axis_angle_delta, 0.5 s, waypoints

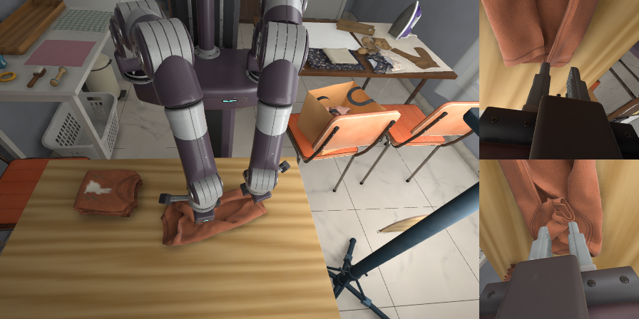R 422 -22 861, -23 -10 -97, 95 19 -24, 26. L 343 148 851, -40 7 -91, -87 -33 36, 26. Base. Camera 759 20 1528, -62 11 -78, 7 99 8

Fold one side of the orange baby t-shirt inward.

right position: -0.2 1.1 4.1; rotation: 0.16 -0.67 -0.72 15.6
left position: 0.1 3.8 4.9; rotation: -0.26 -0.96 0.08 12.9
